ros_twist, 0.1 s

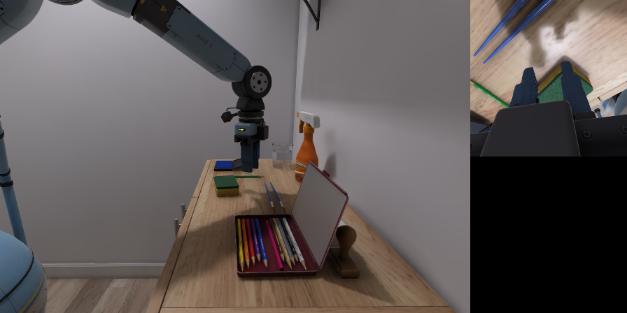R 468 722 87, 0 0 -100, 26 -97 0, 30. Camera 918 214 292, -69 68 -25, 71 71 -1

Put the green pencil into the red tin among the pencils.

twist: {linear: {x: -0.143, y: 0.114, z: -0.001}, angular: {x: -0.02, y: 0.01, z: 0.92}}
gripper: {position: 0.030}
